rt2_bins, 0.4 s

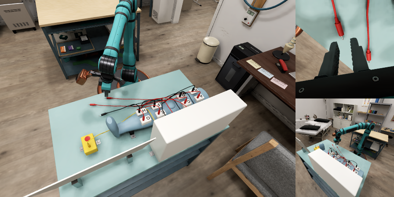R 329 -392 914, -11 -12 -99, 74 -67 0, 21. Base. Camera 900 -668 1651, -40 47 -79, 69 72 7

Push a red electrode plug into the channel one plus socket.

0 127 131 117 104 150 128 221 128 128 128
